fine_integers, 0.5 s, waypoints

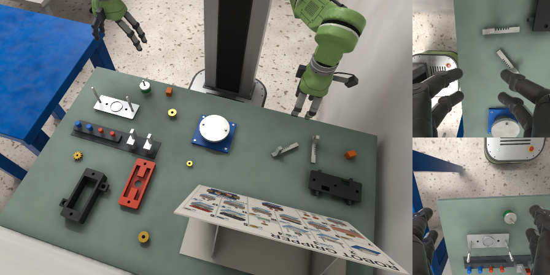R 375 -266 963, 0 0 -100, 0 100 0, 126, tips 18 -74 147, 18 74 147, -18 74 147, -18 -74 147. L 440 326 950, 0 0 -100, 100 0 0, 50, tips 18 33 147, 18 -33 147, -18 -33 147, -18 33 147. Base. Camera 963 219 1603, -46 -16 -88, -31 95 -1
37535,-26553,96286,-2,-31388,-9,12610,1843,-7382,14668,1842,7363,14674,-1842,7363,14674,-1842,-7363,14674,44017,32569,94969,-22205,-22187,-30,5026,1842,3322,14670,1842,-3304,14677,-1842,-3304,14677,-1842,3310,14676,0,0,0

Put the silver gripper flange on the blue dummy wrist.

37484,-26629,96290,-3,-31411,-6,12610,1843,-7381,14669,1842,7362,14675,-1842,7362,14675,-1842,-7362,14675,43965,32508,95018,-22212,-22199,-39,5049,1842,3348,14680,1842,-3343,14689,-1842,-3342,14689,-1842,3349,14688,7604,-2911,166
